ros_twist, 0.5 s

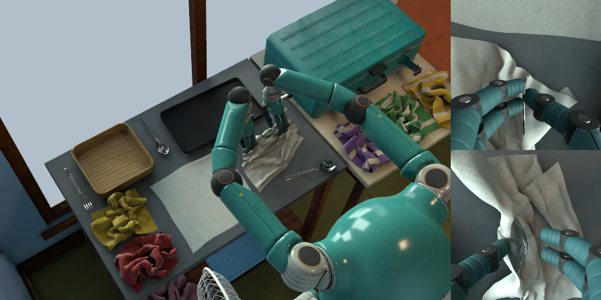R 604 -52 840, -26 -2 -97, -96 -7 26, 32, tips 0 -25 145, 12 23 146, -12 24 146. L 599 75 828, -20 -2 -98, 98 10 -20, 0, tips 0 5 145, 12 -8 146, -12 -8 147. Base. Camera -211 707 2466, 43 -29 -85, -53 -85 2

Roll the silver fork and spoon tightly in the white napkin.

right_twist: {linear: {x: 0.005, y: -0.004, z: 0.038}, angular: {x: 0.00, y: -0.02, z: 0.00}}
right_gripper: {position: 0.030}
right_thumb: {thumb_x: 0.000, thumb_y: 0.003, thumb_z: 0.000}
right_index: {index_x: 0.000, index_y: 0.000, index_z: 0.000}
right_middle: {middle_x: 0.000, middle_y: -0.003, middle_z: 0.000}
left_twist: {linear: {x: 0.000, y: 0.000, z: 0.000}, angular: {x: 0.00, y: 0.00, z: 0.00}}
left_gripper: {position: 0.000}
left_thumb: {thumb_x: 0.000, thumb_y: 0.000, thumb_z: 0.000}
left_index: {index_x: 0.000, index_y: 0.000, index_z: 0.000}
left_middle: {middle_x: 0.000, middle_y: 0.000, middle_z: 0.000}
cmd_vel: {linear: {x: 0.000, y: 0.000}, angular: {z: 0.000}}
